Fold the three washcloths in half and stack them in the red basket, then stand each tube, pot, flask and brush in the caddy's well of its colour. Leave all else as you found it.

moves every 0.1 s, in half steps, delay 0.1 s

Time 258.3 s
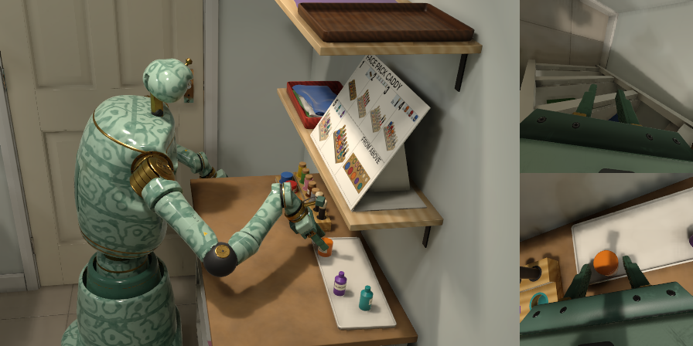C529 R561771628564577503505500400058e482745572 L480822774556582509581443514035e386758799

R508508500
R502502500
hold
R498500500500500500460
R498498500500500500460
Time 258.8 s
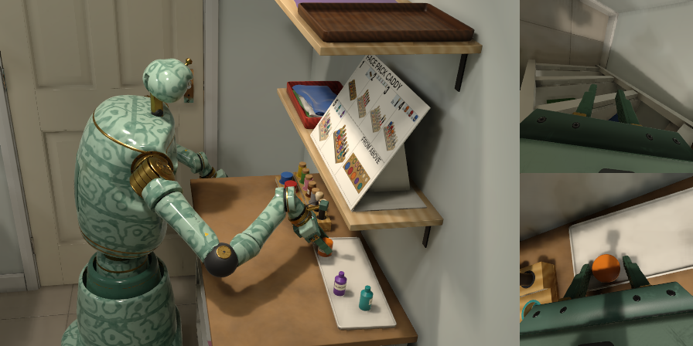C529 R563773628564577503506500400057e482746572 L480822774556582509581443514035e386758799

R498498500500500500460
R500498500500500500490
R500498500500500500490
R500498500500500500490
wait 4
R498492500
R498482502
R494476506
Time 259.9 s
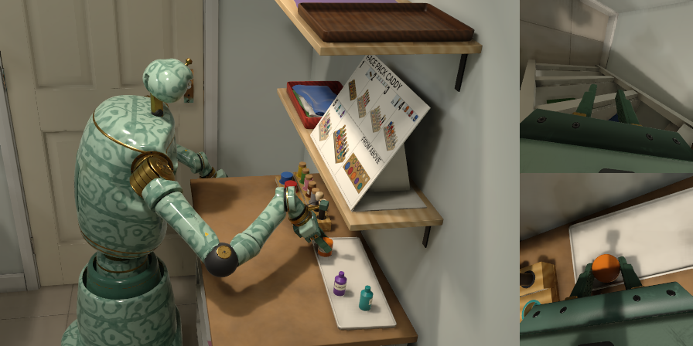C529 R563772629564577503505500400044e483745572 L480822774556582509581443513035e386758799

R488474516500498500500
R477478528500494500500
R471484539500492500500
R465488551500492500500
R461490561500490500500
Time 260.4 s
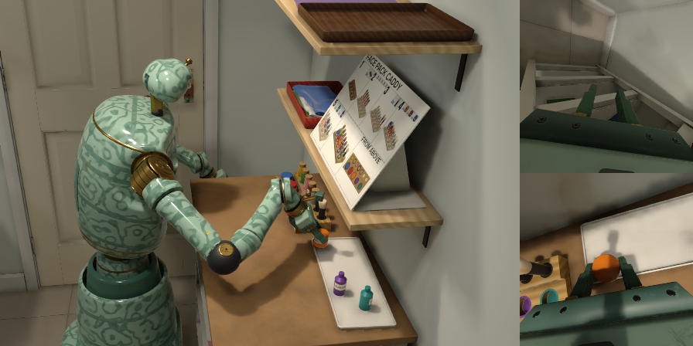C529 R558767635564577506510500400044e485744575 L480822774556582509581443513035e386758799

R456492571500490500500
R456494577500490500500
R458496581500490500500
R460496585502490500500e527518559
R468496589502490500500e527518567
